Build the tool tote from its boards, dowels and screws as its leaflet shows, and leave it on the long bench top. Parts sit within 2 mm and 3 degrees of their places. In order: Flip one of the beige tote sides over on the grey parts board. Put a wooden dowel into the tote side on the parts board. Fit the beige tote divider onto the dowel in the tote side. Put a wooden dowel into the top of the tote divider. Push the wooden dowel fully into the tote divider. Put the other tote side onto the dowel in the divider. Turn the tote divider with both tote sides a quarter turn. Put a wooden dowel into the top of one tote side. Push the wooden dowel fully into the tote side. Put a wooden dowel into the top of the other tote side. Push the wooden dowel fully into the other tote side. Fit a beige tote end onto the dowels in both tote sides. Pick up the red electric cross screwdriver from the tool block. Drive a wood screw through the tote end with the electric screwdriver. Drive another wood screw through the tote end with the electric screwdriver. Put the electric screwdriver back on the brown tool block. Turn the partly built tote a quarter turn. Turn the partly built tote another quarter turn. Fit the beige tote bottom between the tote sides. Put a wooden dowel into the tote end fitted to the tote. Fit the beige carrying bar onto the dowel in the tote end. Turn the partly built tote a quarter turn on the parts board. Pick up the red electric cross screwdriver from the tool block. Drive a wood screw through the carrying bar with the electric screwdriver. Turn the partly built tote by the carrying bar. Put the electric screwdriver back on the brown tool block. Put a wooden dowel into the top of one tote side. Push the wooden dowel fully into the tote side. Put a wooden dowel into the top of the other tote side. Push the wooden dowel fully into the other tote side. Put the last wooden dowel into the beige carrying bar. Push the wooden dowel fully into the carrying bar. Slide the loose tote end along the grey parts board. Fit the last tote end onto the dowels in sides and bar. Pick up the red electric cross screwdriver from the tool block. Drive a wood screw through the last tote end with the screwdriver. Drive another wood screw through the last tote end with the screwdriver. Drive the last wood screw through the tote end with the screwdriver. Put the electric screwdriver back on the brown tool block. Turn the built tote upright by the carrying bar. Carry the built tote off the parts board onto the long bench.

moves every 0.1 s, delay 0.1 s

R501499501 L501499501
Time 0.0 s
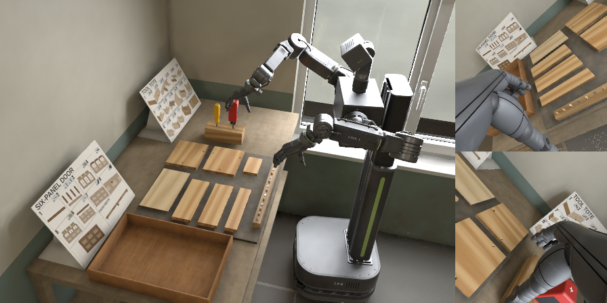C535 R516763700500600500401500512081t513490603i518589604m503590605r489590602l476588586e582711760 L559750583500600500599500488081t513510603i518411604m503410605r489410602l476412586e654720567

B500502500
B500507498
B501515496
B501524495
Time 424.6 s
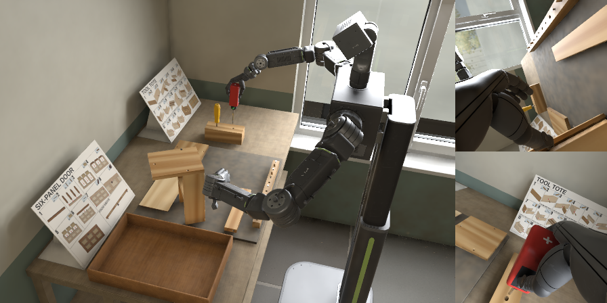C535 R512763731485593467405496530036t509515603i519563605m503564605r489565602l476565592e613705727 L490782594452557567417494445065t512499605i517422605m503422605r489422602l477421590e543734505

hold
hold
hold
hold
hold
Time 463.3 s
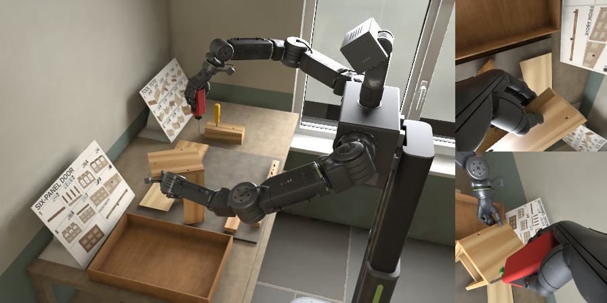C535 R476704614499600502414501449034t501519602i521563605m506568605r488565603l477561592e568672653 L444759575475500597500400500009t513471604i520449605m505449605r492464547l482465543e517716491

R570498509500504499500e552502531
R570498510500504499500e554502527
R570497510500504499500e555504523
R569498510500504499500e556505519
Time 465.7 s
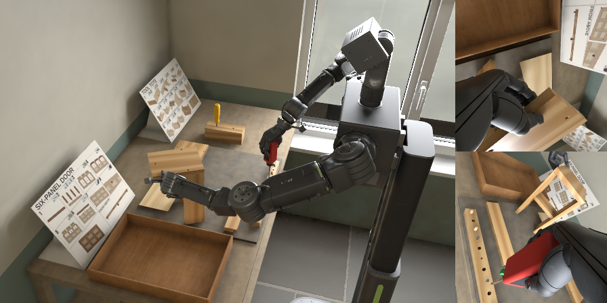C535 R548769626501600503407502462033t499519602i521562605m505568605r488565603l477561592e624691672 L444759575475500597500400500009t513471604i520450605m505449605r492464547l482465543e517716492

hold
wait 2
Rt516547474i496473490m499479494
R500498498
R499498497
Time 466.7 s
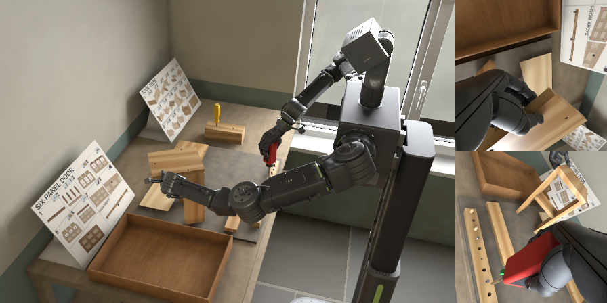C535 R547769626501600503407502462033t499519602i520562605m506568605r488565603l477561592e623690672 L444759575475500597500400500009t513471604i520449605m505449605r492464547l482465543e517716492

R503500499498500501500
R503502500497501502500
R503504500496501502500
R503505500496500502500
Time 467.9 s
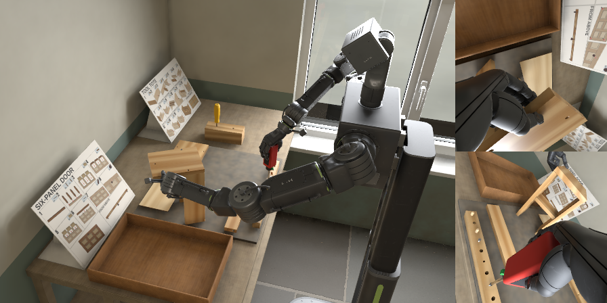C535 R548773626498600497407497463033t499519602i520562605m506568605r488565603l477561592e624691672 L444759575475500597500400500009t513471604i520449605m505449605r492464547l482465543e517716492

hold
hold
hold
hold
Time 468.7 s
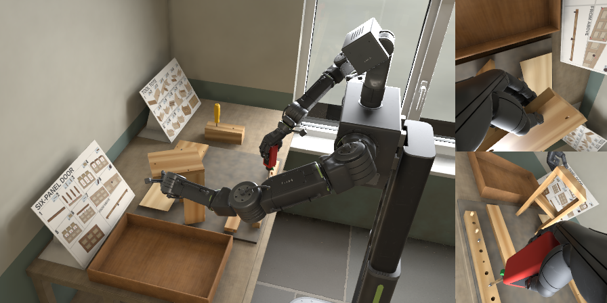C535 R548773625497600497407497463033t499519602i520562605m506568605r488565603l477561592e624691672 L444759575475500597500400500009t513471604i520449605m505449605r492464547l482465543e517716492

hold
hold
hold
R502502500
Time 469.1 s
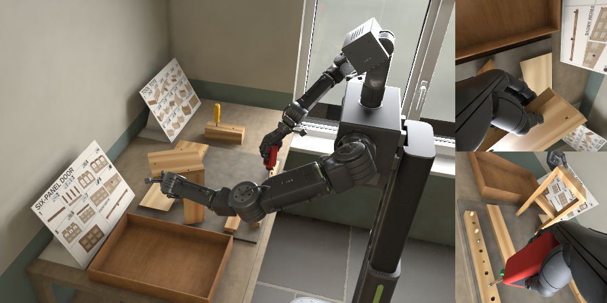C535 R548773625497600497407497463033t499519602i520562605m506568605r488565603l477561592e624691672 L444759575475500597500400500009t513471604i520449605m505449605r492464547l482465543e517716492

R502500500
R502496500
R501492499
R501485499
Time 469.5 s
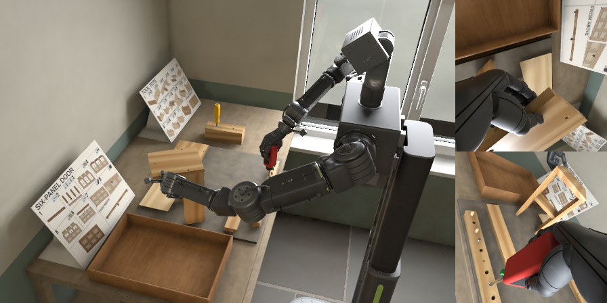C535 R548773626498600497407497463033t499519602i520562605m506568605r488565603l477561592e624691672 L444759575475500597500400500009t513471604i520449605m505449605r492464547l482465543e517716492

R501480498
R502476498
R502476498
R501480498
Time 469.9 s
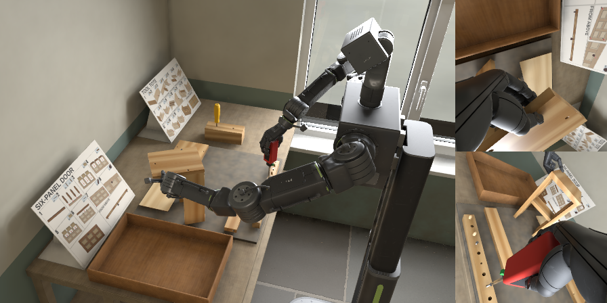C535 R548766626498600497407497463033t499519602i520562605m506568605r488565603l477561592e627690671 L444759575475500597500400500009t513471604i520449605m505449605r492464547l482465543e517716492

R501485499
hold
R501495499
hold
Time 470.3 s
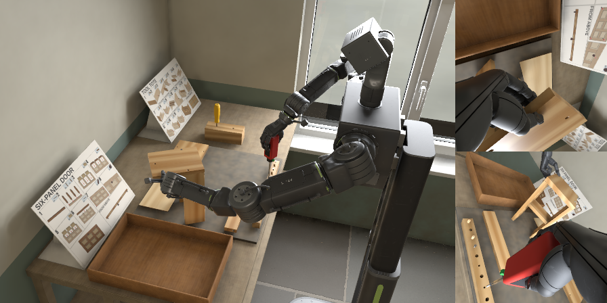C535 R548762626498600497407497463033t499519602i520562605m506568605r488565603l477561592e629688671 L444759575475500597500400500009t513471604i520449605m505449605r492464547l482465543e517716492

hold
hold
R498492499
R495483500
R490469502
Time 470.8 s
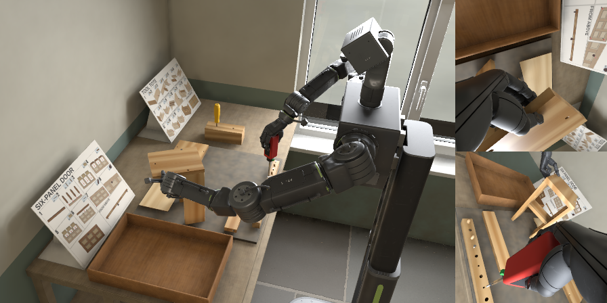C535 R548761626498600497407497463033t499519602i520562605m506568605r488565603l477561592e630688671 L444759575475500597500400500009t513471604i520449605m505449605r492464547l482465543e517716492

R486456503500499500500
R483445502
R482437500
R485433497
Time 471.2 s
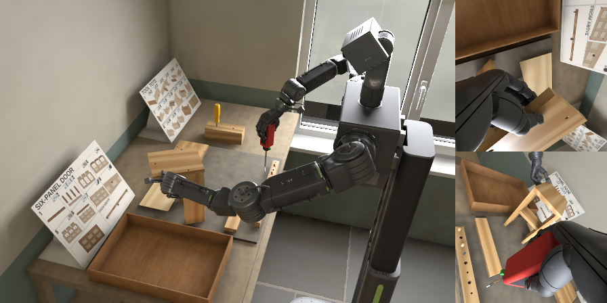C535 R543746627498600497407497463033t499519602i520562605m506568605r488565603l477561592e630686671 L444759575475500597500400500009t513471604i520449605m505449605r492464547l482465543e517716492

R488432495
R493431491500499501500
R496431489
R499431486e484484500
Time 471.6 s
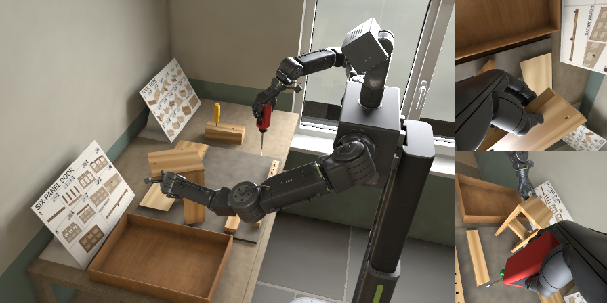C535 R539726626498600497407497462033t499519602i520562605m506568605r488565603l477561592e627683672 L444759575475500597500400500009t513471604i520449605m505449605r492464547l482465543e517716492

R500433485500499500500
R495439482
R487448479500498500500
R473463474500497500500
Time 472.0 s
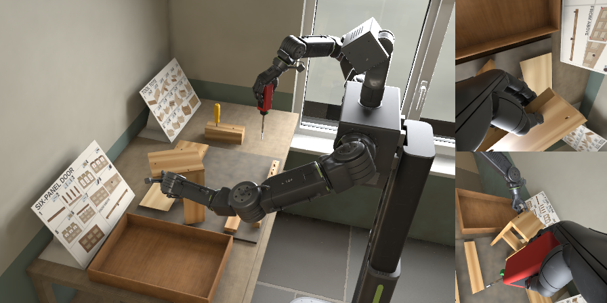C535 R537701621498600497408497461033t499519602i520562605m506568605r488565603l477561592e622677672 L444759575475500597500400500009t513471604i520449605m505449605r492464547l482465543e517716492

R461477469500497500500
R450489466500496500500e436481487
R445495464500496500500e435483482
R442498463500496501500e436484477
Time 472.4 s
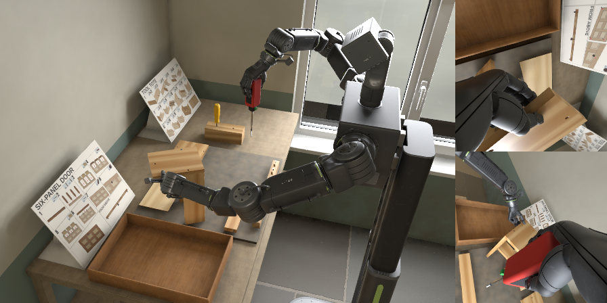C535 R524694611499600497410498457033t499519602i520562605m506568605r488565603l477561592e603671670 L444759575475500597500400500009t513471604i520449605m505449605r492464547l482465543e517716492

R442499463500496501500
R442499463500496502500
R441500464501496502500
R441500464501496502500
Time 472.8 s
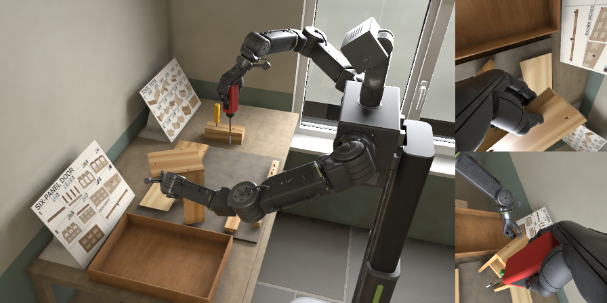C535 R503693599499600497412498452033t499519602i520562605m506568605r488565603l477561592e582666662 L444759575475500597500400500009t513471604i520449605m505449605r492464547l482465543e517716492

R441501464500496501500i497474490m497478493
R443504464500497501500e451500452
R445509466500497501500
R452516470500497502500
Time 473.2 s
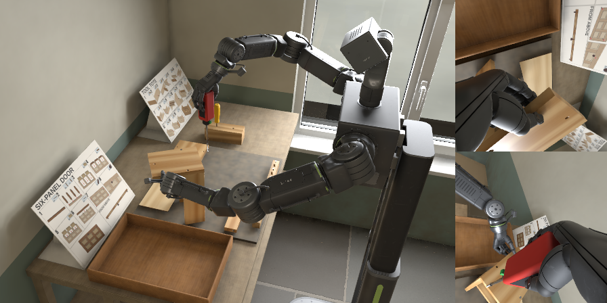C535 R482694587500600497415498448033t499519602i521562605m505568605r487565603l477561592e563665647 L444759575475500597500400500009t513471604i520449605m505449605r492464547l482465543e517716492

R460522476500497502500
R473524484
R484524491
R494519497
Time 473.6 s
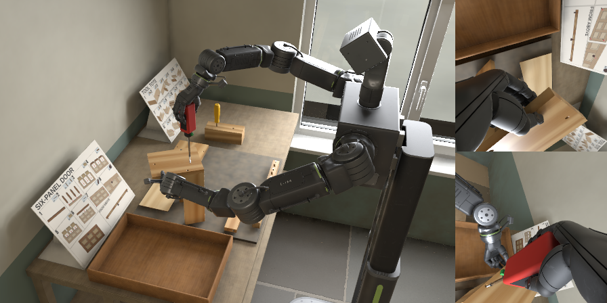C535 R469701579500600497416498445033t499519602i521562605m505568605r487565603l477561592e552669634 L444759575475500597500400500009t513471604i520449605m505449605r492464547l482465543e517716491

R499513500
R501506501
hold
hold
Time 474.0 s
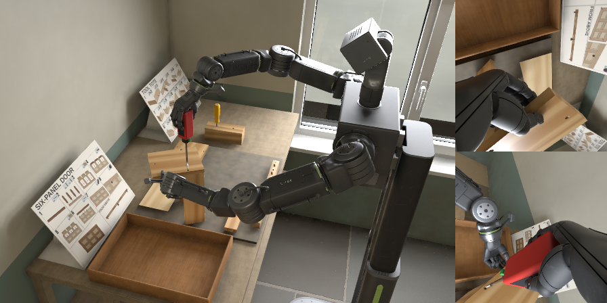C535 R467706578499600497416497445033t499519602i521562605m505568605r487565603l477561592e550672632 L444759575475500597500400500009t513471604i520449605m505449605r492464547l482465543e517716491

hold
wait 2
R503498501t515547474
R504498501
hold
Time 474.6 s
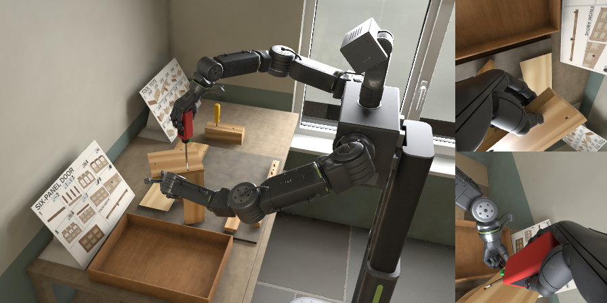C535 R467706578499600497416497445033t499519602i521562605m505568605r487565603l477561592e550672632 L444759575475500597500400500009t513471604i520449605m505449605r492464547l482465543e517716491

hold
hold
R502499501
hold
R502501502499500500500
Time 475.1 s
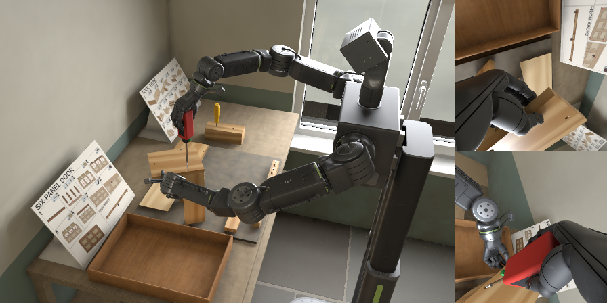C535 R468706579499600497416497445033t498519602i521562605m505568605r487565603l477561592e551672633 L444759575475500597500400500009t513471604i520449605m505449605r492464547l482465543e517716491

R503502503
R503504503498500500500
R503505502
R502506501
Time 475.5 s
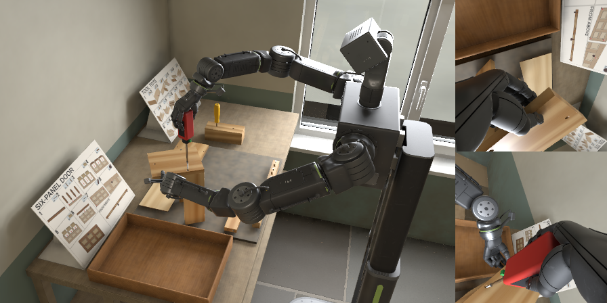C535 R468707580499600496416497445033t498519602i521562605m505568605r487565603l477561592e551673634 L444759575475500597500400500009t513471604i520449605m505449605r492464547l482465543e517716491

R502507500
R502506500
R502504500
hold
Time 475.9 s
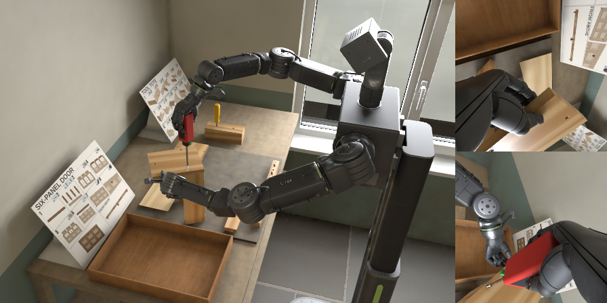C535 R468710580499600495416496445033t498519602i521562605m505568605r487565603l477561592e551675634 L444759575475500597500400500009t513471604i520449605m505449605r492464547l482465543e517716491

hold
hold
hold
R503499500
